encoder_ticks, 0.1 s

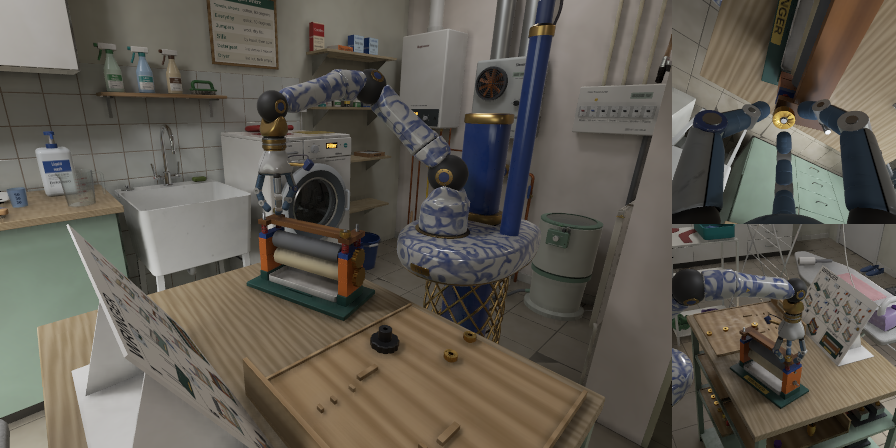R joints 72 42 65 89 -39 75 -2, 485 -245 198, 0 0 -100, 100 1 0, 35, tips 0 -25 146, 22 13 146, -22 13 147. Torso joints 567. Base. Camera 1005 517 444, -66 -69 -30, -72 69 1
2862,2528,2793,3056,1600,2902,2031,35,0,-25,146,22,13,146,-22,13,147,567,0,0,2048

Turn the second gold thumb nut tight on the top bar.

2883,2572,2859,3055,1542,2935,1752,35,0,-25,147,22,13,146,-22,12,147,567,0,0,2048
